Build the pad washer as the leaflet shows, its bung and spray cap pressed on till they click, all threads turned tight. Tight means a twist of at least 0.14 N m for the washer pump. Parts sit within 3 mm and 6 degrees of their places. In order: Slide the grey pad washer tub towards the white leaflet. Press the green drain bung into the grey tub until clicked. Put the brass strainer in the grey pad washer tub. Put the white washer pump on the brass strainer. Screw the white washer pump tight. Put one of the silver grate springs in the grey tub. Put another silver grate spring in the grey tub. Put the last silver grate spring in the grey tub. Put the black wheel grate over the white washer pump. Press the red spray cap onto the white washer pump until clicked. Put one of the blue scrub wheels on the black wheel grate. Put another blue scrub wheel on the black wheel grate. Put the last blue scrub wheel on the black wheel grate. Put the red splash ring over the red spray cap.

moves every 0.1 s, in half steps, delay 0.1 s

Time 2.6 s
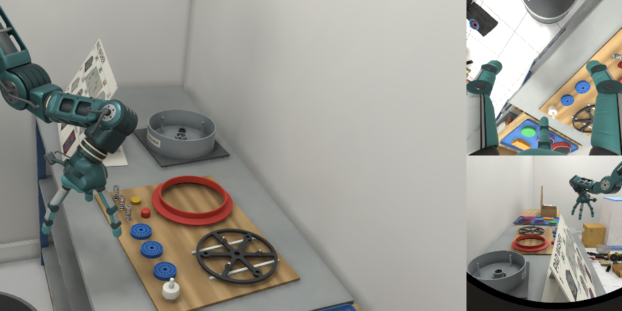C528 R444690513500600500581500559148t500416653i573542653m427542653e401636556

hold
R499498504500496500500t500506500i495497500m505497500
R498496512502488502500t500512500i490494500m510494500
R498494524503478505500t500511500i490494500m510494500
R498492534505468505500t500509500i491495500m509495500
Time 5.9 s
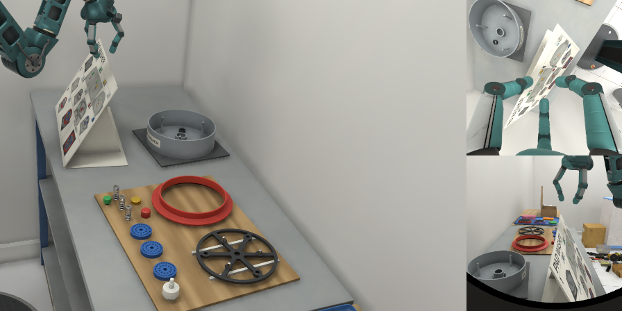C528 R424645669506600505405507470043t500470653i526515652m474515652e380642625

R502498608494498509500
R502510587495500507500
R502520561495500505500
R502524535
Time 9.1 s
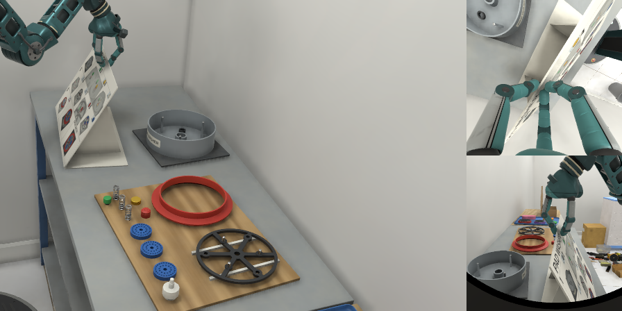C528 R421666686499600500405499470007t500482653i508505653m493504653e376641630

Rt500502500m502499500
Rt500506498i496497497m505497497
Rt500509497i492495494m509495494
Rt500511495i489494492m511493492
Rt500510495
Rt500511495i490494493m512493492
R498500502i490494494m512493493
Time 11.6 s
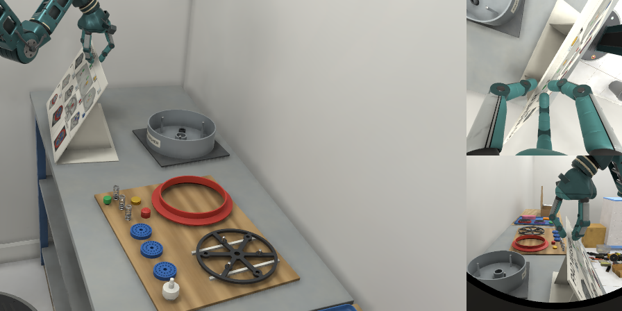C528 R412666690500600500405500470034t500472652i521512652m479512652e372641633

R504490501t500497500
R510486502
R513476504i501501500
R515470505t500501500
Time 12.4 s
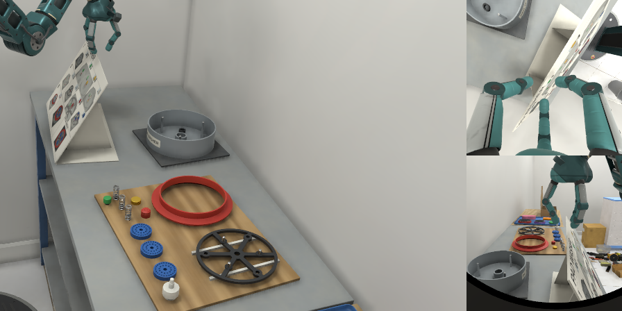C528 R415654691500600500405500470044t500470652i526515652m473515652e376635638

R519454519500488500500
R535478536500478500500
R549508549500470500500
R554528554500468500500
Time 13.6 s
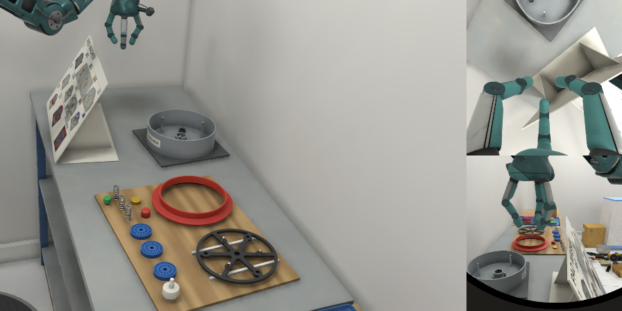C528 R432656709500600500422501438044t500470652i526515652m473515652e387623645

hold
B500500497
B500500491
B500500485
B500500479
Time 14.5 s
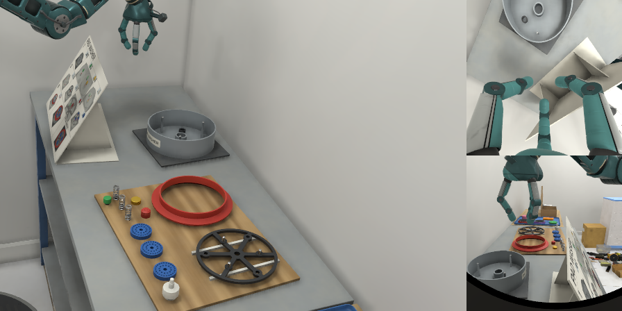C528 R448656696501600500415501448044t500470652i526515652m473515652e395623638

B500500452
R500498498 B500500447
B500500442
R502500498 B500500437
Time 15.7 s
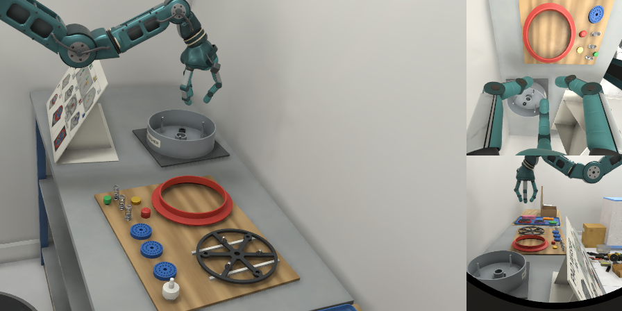C528 R498656606500600500400500507044t500470652i526515652m473515652e422623590

B500500416
B500500416
B500500416
B500500416
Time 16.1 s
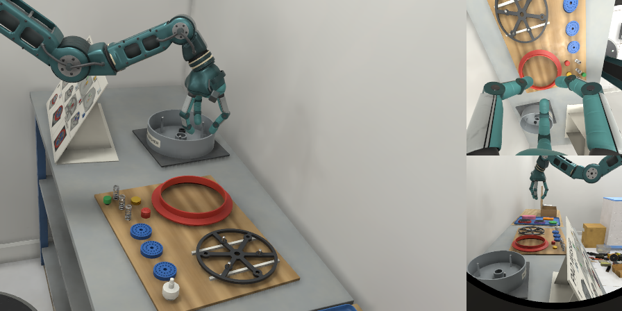C528 R501656563500600500405500532044t500470652i526515652m473515652e423623568

B500500417
B500500419
B500500421
B500500423
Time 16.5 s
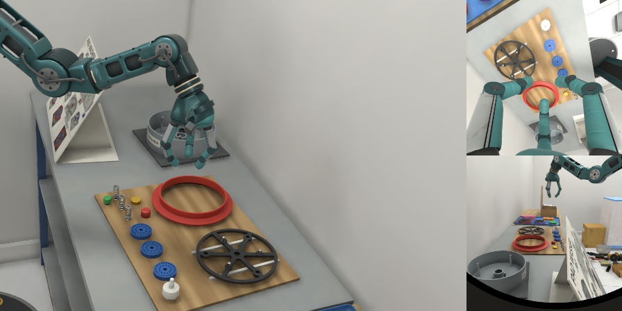C528 R494656522500600500416500555044t500470652i526515652m473515652e419623546

B500500426
B500500430
B500500434
B500500437
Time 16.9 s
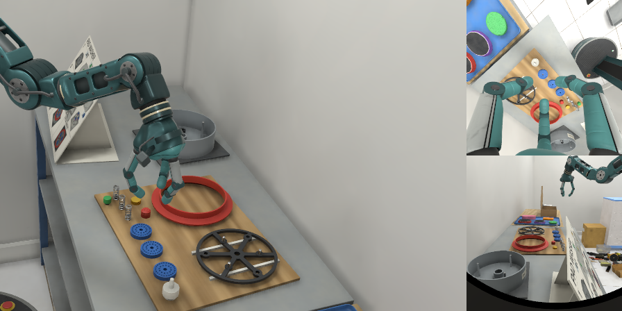C528 R477656486500600500432500573044t500470652i526515652m473515652e411623528

R501500502 B500500441
B500500447
B500500452
B500500456
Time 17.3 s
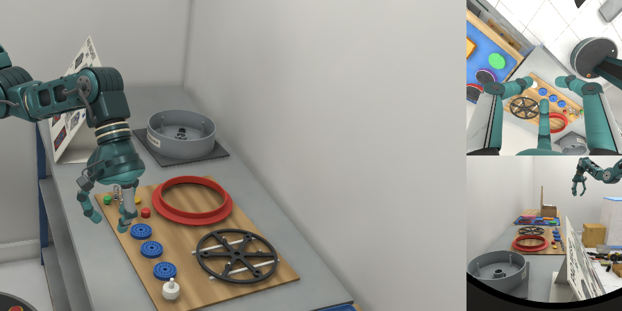C528 R463656466500600500443500582044t500470652i526515652m473515652e403623516

B500500461
B500500467
B500500473
R502500502 B500500479
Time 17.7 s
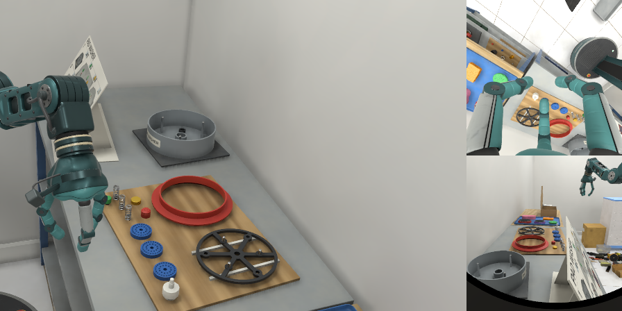C528 R451656453500600500452501588044t500470652i526515652m473515652e396623509

B500500485
R502498502 B500500491
B501500497
B510500500
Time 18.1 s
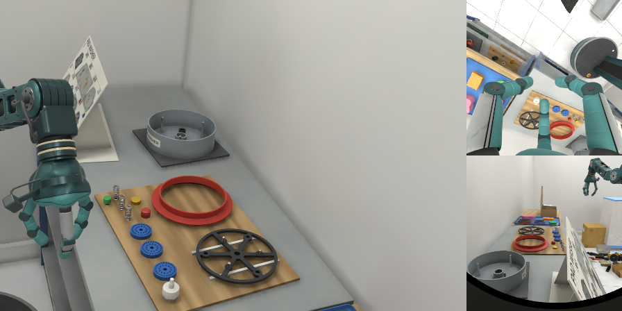C528 R448656450500600499455501589044t500470652i526515652m473515652e394623508

B525500501
B540500501
B550500500
B553500500
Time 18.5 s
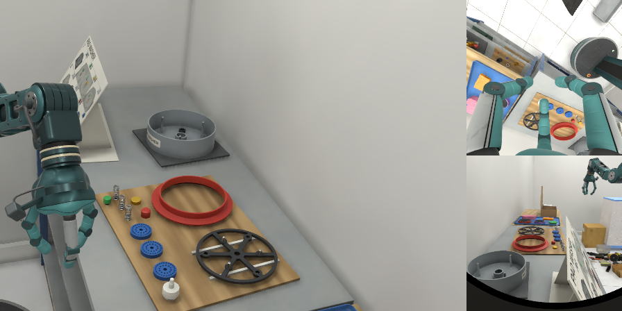C528 R454655437501600499455501589044t500470652i526515652m473515652e401623494

B549500500
B539500500
B524500500
B508500501
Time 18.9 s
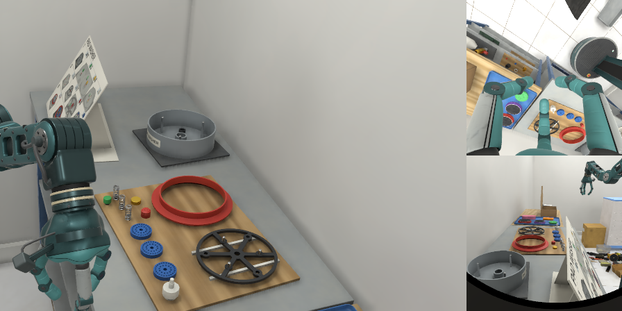C528 R462657418500600500455500589044t500470652i526515652m473515652e408623477

B500500505
B498500511
R500500502 B500500518
B500500525
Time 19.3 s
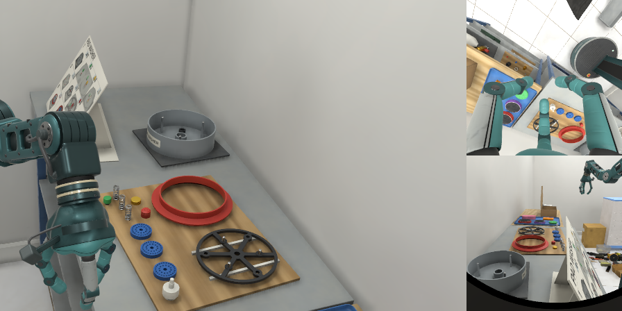C528 R464656424501600499452501588044t500470652i526515652m473515652e410623479

R506504496 B500500532
R502502500500498500500 B500500538
R500498506 B501500544
B500500549
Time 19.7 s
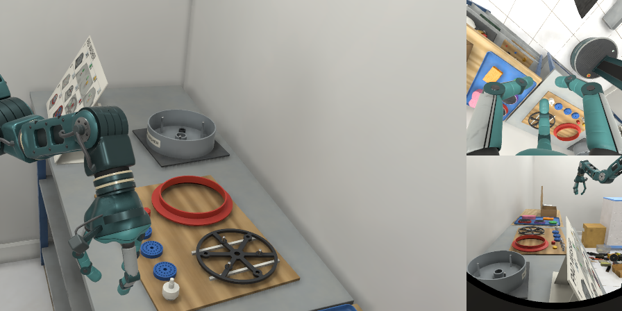C528 R478656437500600500442501582044t500470652i526515652m473515652e416623487

B500500555
B500500560
B500500564
R502500500 B500500568
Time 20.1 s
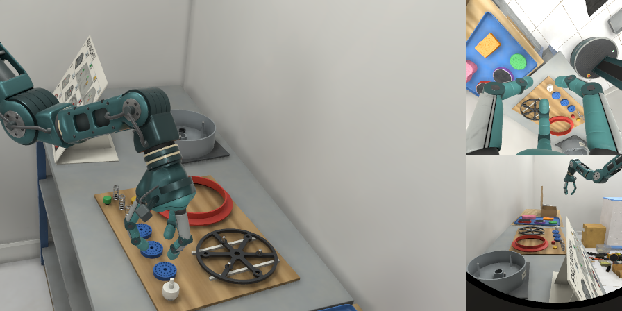C528 R495656463501600500428501570044t500470652i526515652m473515652e425623500

B500500572
B500500575
B500500578
B500500580
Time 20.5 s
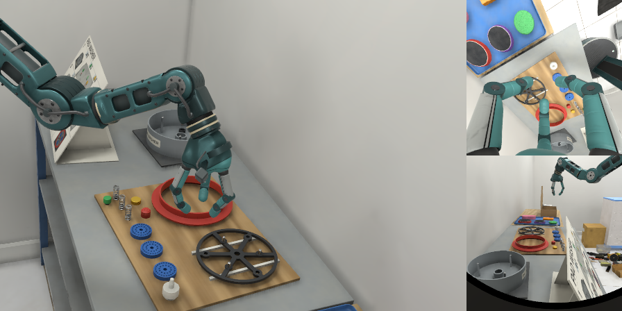C528 R509656498501600500414501552044t500470652i526515652m473515652e433623519

B500500582
B500500582
B500500584
B500500584
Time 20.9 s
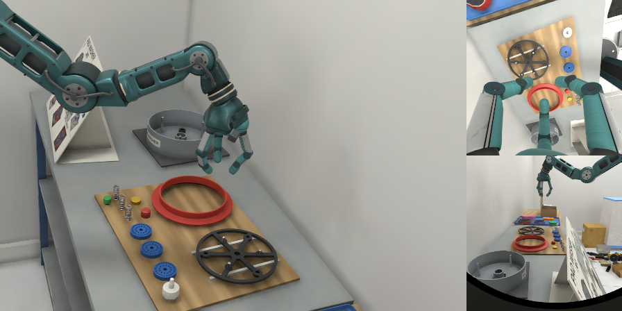C528 R515656540501600500404501528044t500470652i526515652m473515652e437623541

B500500583
B500500581
B500500579
B500500577
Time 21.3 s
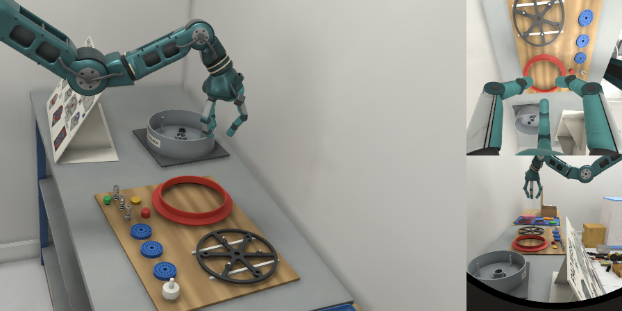C528 R511656582501600500400501504044t500470652i526515652m473515652e434623563

B500500574
B500500571
B500500567
B500500563
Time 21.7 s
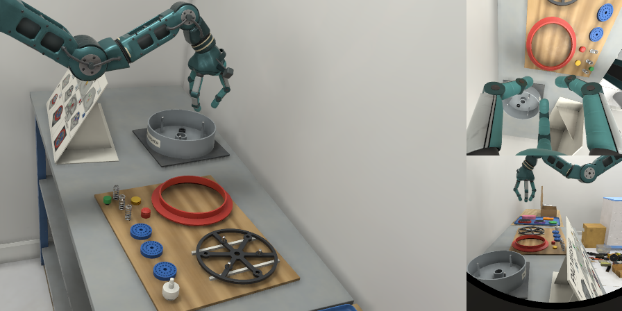C528 R498656617501600500402501482044t500470652i526515652m473515652e428623581

B500500558
B500500553
B500500547
R502500498 B500500541
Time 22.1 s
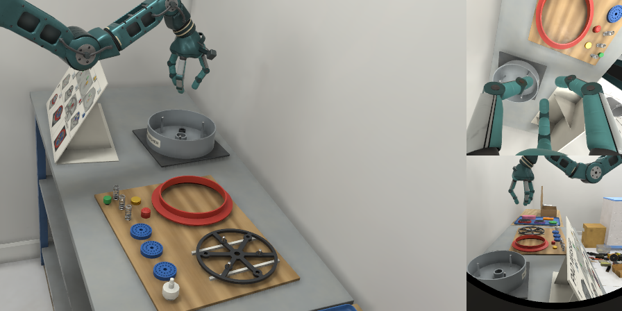C528 R484656640501600500406501466044t500470652i526515652m473515652e420623594

B500500535
B500500529
R500500498 B500500522
B500500515
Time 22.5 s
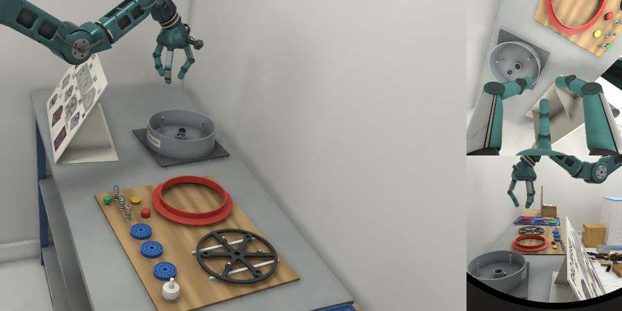C528 R474656652501600500410501457044t500470652i526515652m473515652e415623600

R502500498 B500500509
hold
R502498498
hold
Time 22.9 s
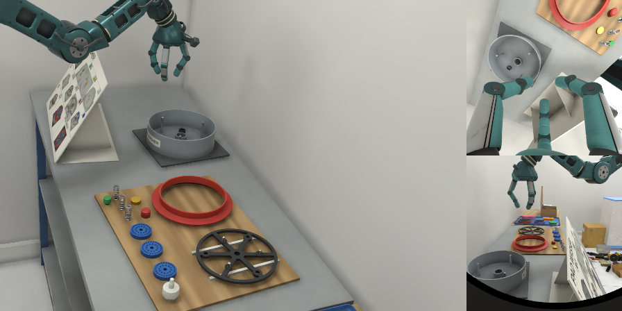C528 R473656654501600500410501456044t500470652i526515652m473515652e415623601

hold
hold
hold
R500504500
R500514500e500514500
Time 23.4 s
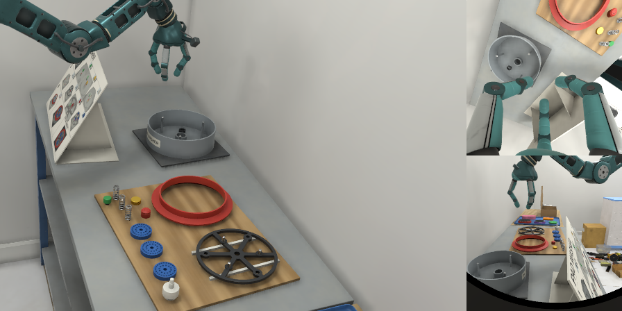C528 R473656654501600500410501456044t500470652i526515652m473515652e415623601

R500526500e500528500
R500536500e500538500
R500544500e500542500
R500552500e498546498
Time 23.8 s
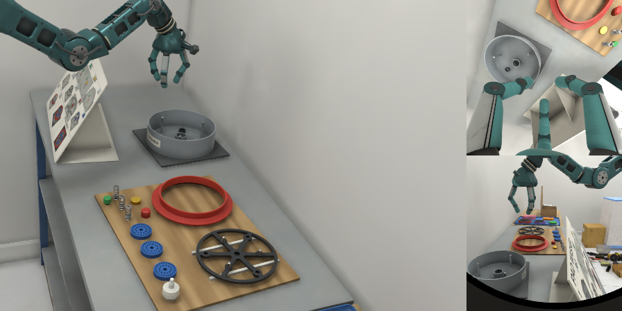C528 R473664654501600500410501456044t500470652i526515652m473515652e414631601

R500550500e498544498
R500542500e500540500
R500536500e500538500
R500536500e500538500
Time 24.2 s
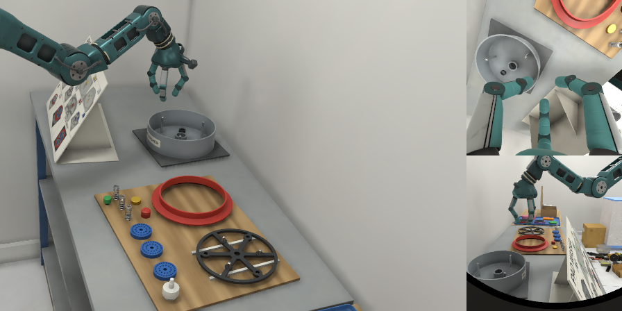C528 R473674654500600500410501456044t500470652i526515652m473515652e414640601

R500536500e500538500
R500538500e500540500
R500540500e500542500
R500540500e500542500
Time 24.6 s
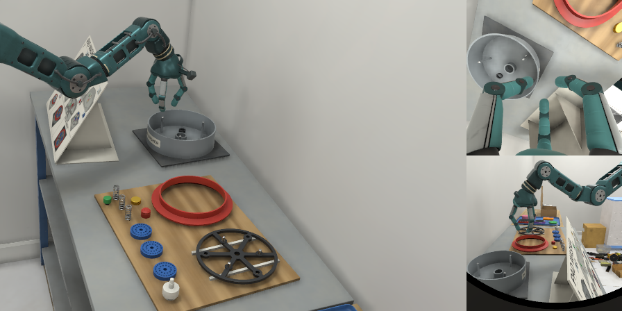C528 R473683654501600500410501456044t500470652i526515652m473515652e414649601

R500542500e500542500
R500540500e500540500
R500540498e500540500
R500538500e500538500
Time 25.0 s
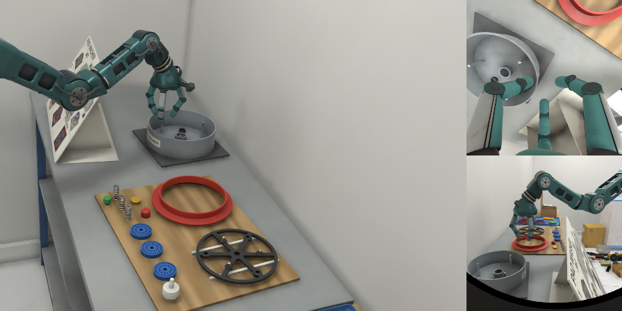C528 R473692654501600500410501456044t500470652i526515652m473515652e414658601

R500538500e500538500
R500536500e500538500
R500530500e502536502
R500520500e502528502
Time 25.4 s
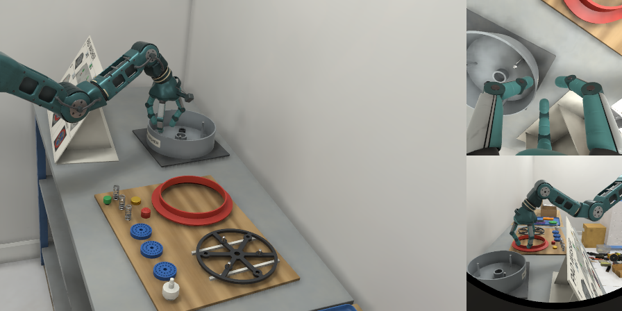C528 R473700654501600500410501456044t500470652i526515652m473515652e414666601

hold
hold
hold
hold
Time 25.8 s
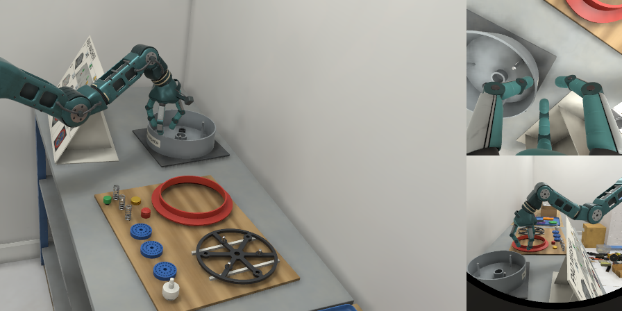C528 R473701654501600500410501456044t500470652i526515652m473515652e415668601

hold
R512510503500506500500
R523518509500510500500
R529522512500514500500
R529522514500514500500
